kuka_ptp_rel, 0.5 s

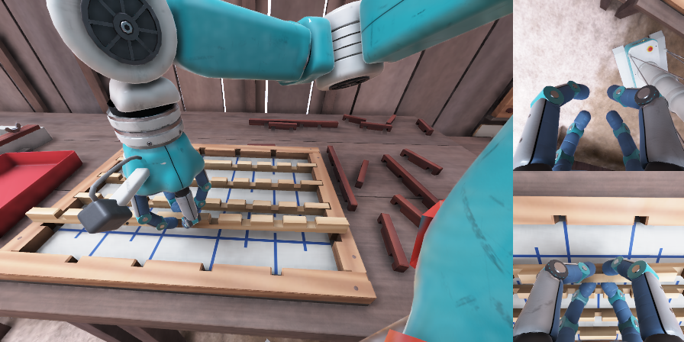R joints 53 33 -64 117 62 -99 87, 339 -101 64, 1 0 -100, 100 -1 1, 14, tips 0 -14 121, 15 0 122, 0 13 122, -13 0 122. L joints 81 79 -73 120 -80 85 -7, 389 303 226, -1 0 -100, 41 -91 0, 31, tips 0 22 123, 22 0 123, 0 -22 123, -22 0 123. Torso joints 491. Base. Head -43 38. Camera 140 -59 278, 58 -54 -61, -68 -73 0

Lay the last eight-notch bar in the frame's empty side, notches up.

R: PTP_REL {A1 -0.35, A2 0.08, A3 -0.18, A4 -0.50, A5 -0.41, A6 0.40, A7 -0.12}
R: GRIP(0.0)
R: SET_thumb({thumb_x 0.0, thumb_y -0.9, thumb_z 1.1})
L: PTP_REL {A1 -0.03, A2 0.03, A3 0.00, A4 -0.02, A5 0.00, A6 -0.02, A7 -0.06}
L: GRIP(31.3)
